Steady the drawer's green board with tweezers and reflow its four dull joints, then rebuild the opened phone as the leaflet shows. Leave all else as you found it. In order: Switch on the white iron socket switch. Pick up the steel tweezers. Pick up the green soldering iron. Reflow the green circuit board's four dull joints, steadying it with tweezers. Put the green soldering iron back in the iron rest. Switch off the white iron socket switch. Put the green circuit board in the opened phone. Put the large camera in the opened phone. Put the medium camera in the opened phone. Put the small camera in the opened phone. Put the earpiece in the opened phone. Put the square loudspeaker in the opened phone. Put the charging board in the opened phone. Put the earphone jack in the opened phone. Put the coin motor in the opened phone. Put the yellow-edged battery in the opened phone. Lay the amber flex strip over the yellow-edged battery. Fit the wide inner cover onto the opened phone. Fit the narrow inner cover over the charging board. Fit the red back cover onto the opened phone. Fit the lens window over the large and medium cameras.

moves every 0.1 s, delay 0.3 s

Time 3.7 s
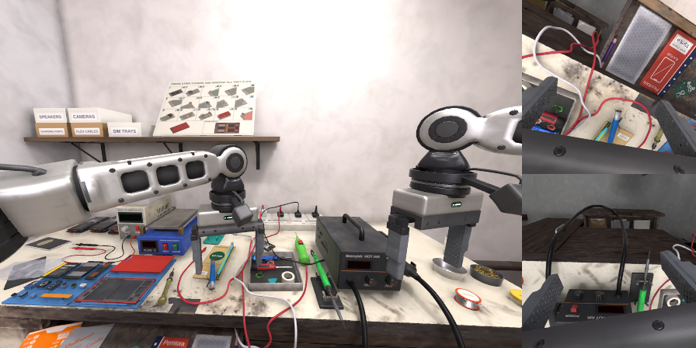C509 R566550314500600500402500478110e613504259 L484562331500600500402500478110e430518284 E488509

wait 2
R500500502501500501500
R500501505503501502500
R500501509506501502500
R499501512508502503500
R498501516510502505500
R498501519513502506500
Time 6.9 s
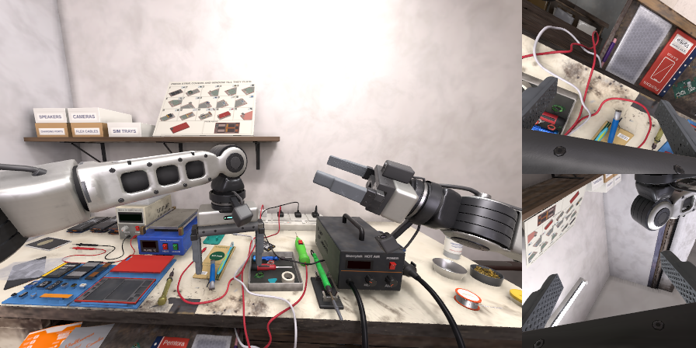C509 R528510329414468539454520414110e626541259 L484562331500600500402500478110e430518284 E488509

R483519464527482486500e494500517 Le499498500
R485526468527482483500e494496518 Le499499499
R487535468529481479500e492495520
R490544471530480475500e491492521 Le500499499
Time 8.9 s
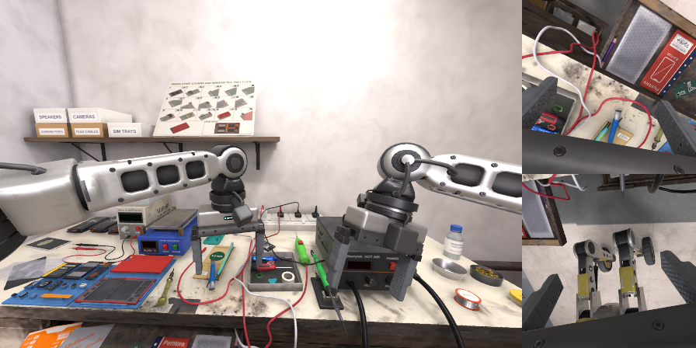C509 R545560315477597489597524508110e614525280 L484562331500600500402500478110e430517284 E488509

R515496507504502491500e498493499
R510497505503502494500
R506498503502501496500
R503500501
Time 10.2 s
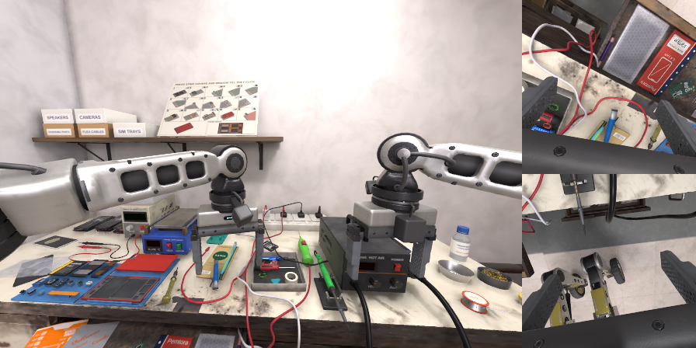C509 R556558321500600500600500505110e613520278 L484562331500600500402500478110e431517284 E488509

B500500550
B500500557
B500500563
B500500568
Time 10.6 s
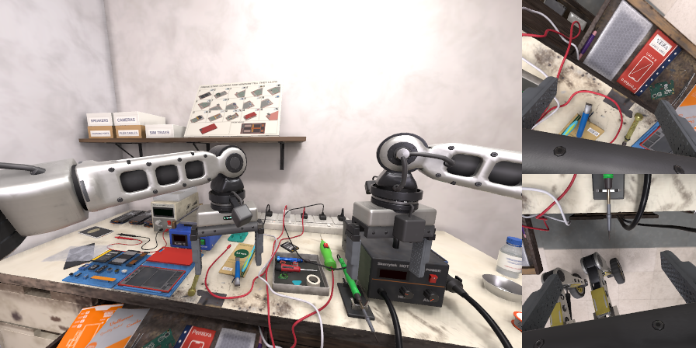C509 R556558321500600500600500505110e614520277 L483562331500600500402500478110e431517285 E488509

L499500500 B500500572
B500500576
R499499500 B500500579
B500500582
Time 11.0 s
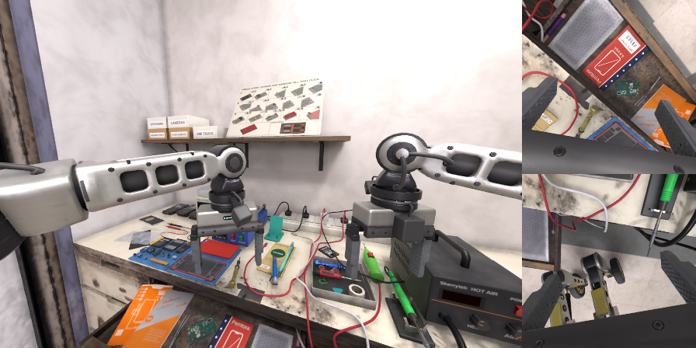C509 R556558321500600500600500505110e614520276 L483562331500600500402500478110e432517286 E488509

B500500583
B500500583
B500500583
B500500582
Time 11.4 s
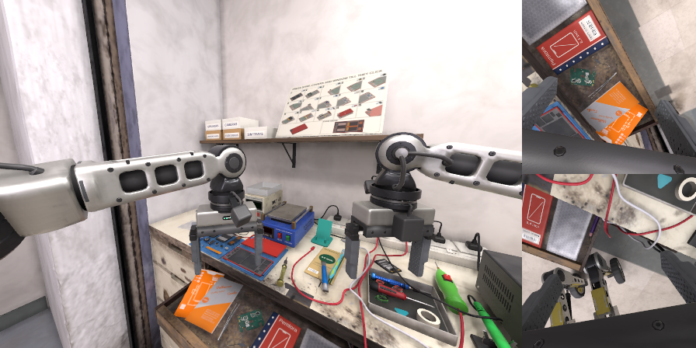C509 R555558321500600500600500505110e614520276 L483562331500600500402500478110e432517286 E488509

B500500580
B500500577
B500500574
B500500570
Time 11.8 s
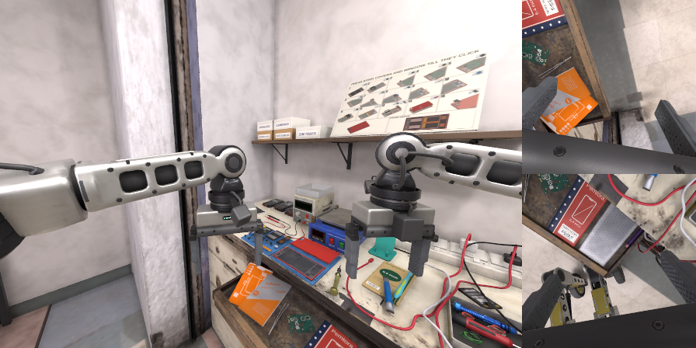C509 R555558321500600500600500505110e614520276 L483562331500600500402500478110e432517286 E488509

B500500565
B500500559
R501500500 B500500553
B500500546
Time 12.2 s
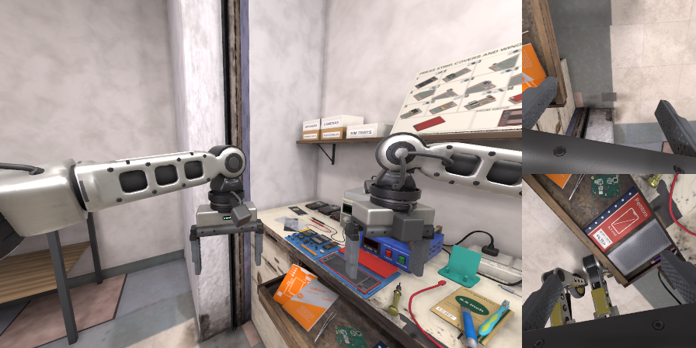C509 R555558321500600500600500505110e614520277 L483562331500600500402500478110e431517286 E488509

L501500500 B500500539
B500500532
B500500524
R501500499 B500500516
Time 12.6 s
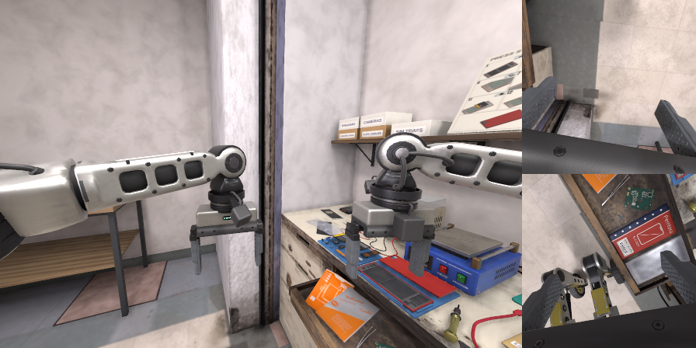C509 R556558321500600500600500505110e613520278 L483562331500600500402500478110e431517285 E488509

L501500500 B500500508
B505500502
B514500500
R500501501 B520500500
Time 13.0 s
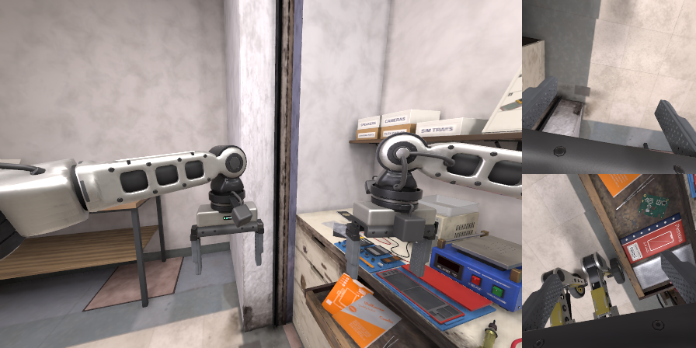C509 R556558321500600500600500505110e613520279 L483562331500600500402500478110e430517284 E488509

B515500500
B506500498
B502500492
B504500484
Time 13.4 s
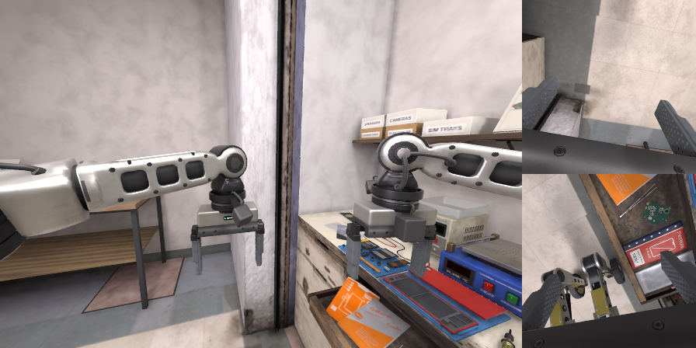C509 R556558321500600500600500505110e613520278 L484562331500600500402500478110e430517283 E488509

B508500475
L501500500 B511500467
R501500500 L501500500 B514499459
B516499453
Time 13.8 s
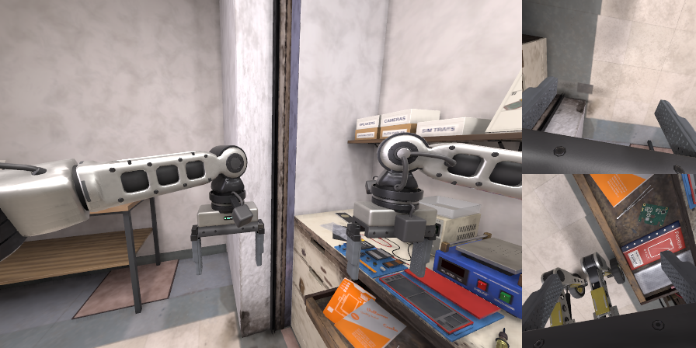C509 R556558321500600500600500505110e612520280 L484562331500600500402500478110e430517283 E488509

B519499446
B521499440
B522499434
L501500500 B523499430
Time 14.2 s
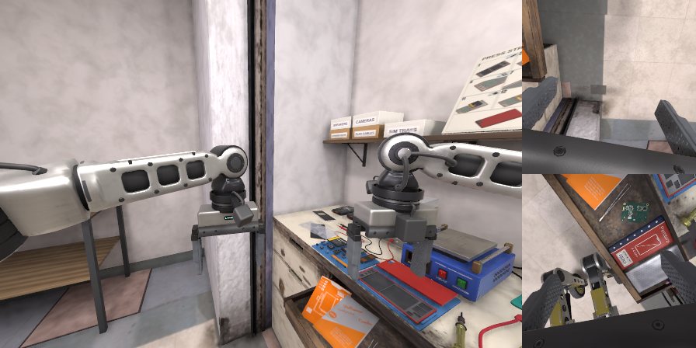C509 R556558321500600500600500505110e612520280 L484562331500600500402500478110e429517282 E488509

R501500499500501500500 B525498426
B527498422
B527498419
B527498418
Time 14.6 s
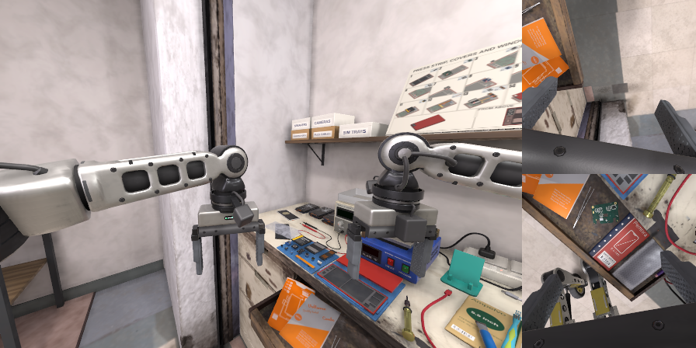C509 R556558321500600500600500505110e611520281 L484562331500600500402500478110e429517281 E488509

B528498417
B528498417
B528498418
B527498420
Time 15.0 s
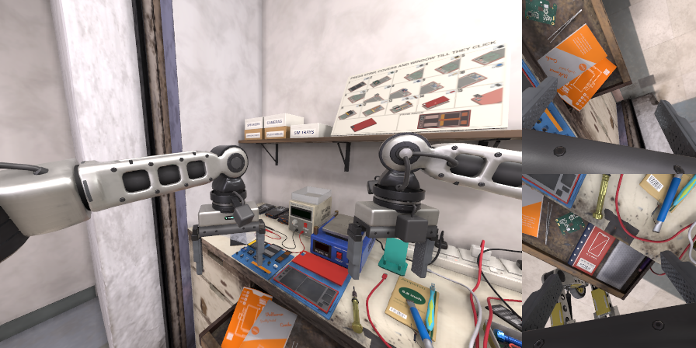C509 R556558320500600500600500504110e611520281 L484562331500600500402500478110e429517280 E488509

B526498422
B525498425
B524498429
B523499434
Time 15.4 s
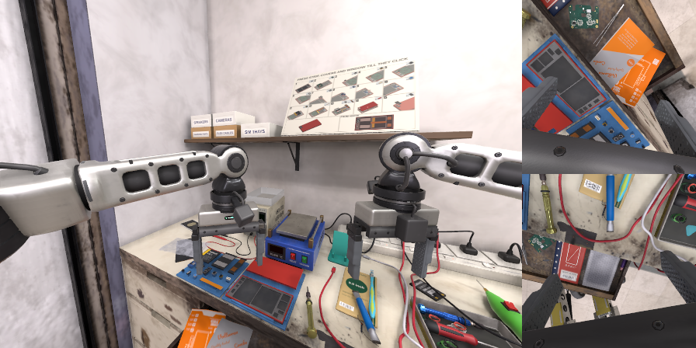C509 R556558320500600500600500504110e611520281 L484562331500600500402500478110e429517280 E488509

B521499439
B518499445
L500500500 B516499452
R499500500 B514499459
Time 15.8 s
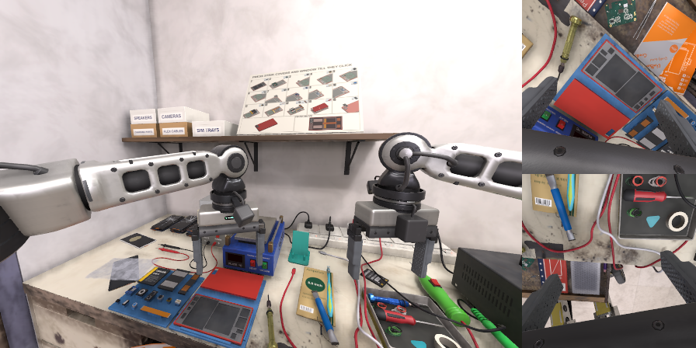C509 R556558320500600500600500504110e612520280 L484562331500600500402500478110e429517281 E488509

B511500467
B508500475
B506500482
R499500500 L499500500 B503500490
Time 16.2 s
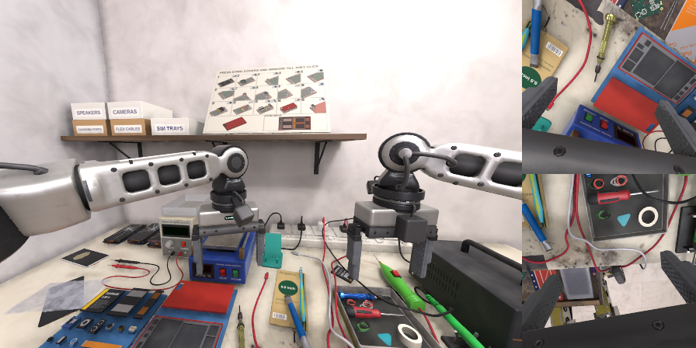C509 R556558321500600500600500504110e612520280 L484562331500600500402500478110e430517282 E488509

hold
R499499500500499500500
hold
L500500500
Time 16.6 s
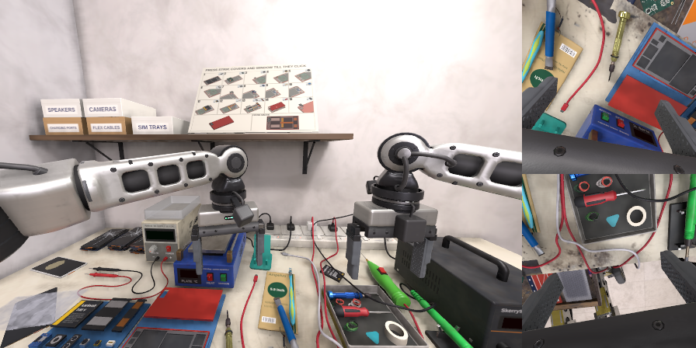C509 R556558321500600500600500504110e613520279 L484562331500600500402500478110e430517284 E488509

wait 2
E501508
E504532
E508565
E512595
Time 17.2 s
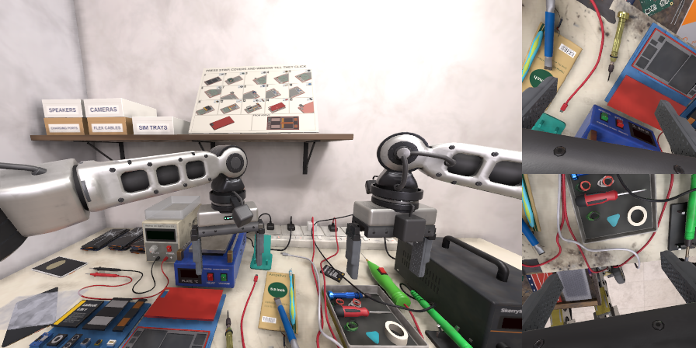C509 R556558321500600500600500505110e613520279 L484562331500600500402500478110e430517284 E488509

E513611
E513606
E510582
hold
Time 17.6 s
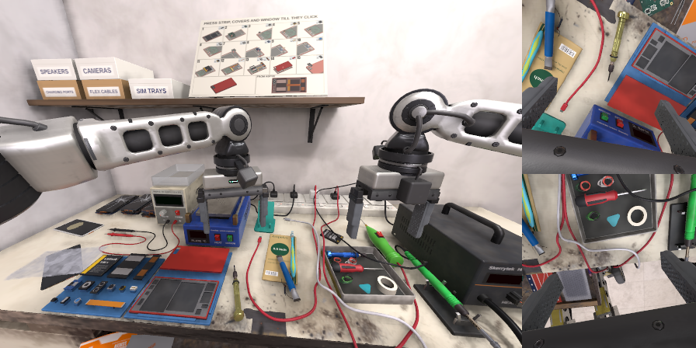C521 R558552319500600500600500502110e614515276 L487557332500600500402500481110e432512286 E489521

hold
hold
hold
hold
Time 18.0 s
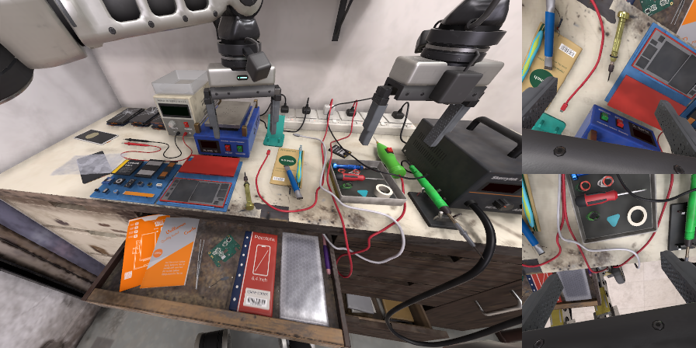C544 R563544319500600500600500497110e616506273 L492548335500600500401500485110e435503292 E492544

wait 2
R506502510503502499460
R514503521506505497460
R524506536511508494460
R532507548515510492460
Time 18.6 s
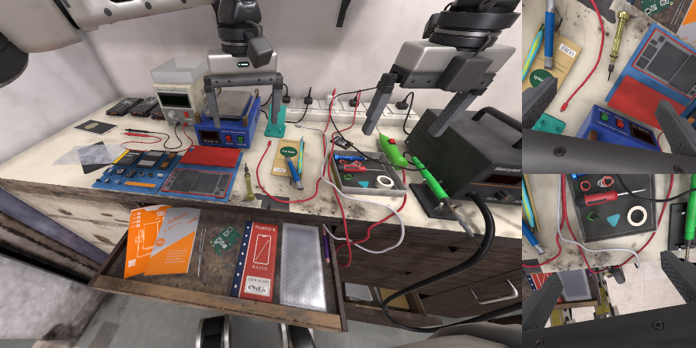C545 R563543319500600500600500497110e616505273 L492548335500600500401500486110e435503292 E492545

R536508554517512492460
R538508556517513492469e497501506
R538508556518513491500e496500507
R538507556519512491500e495501509
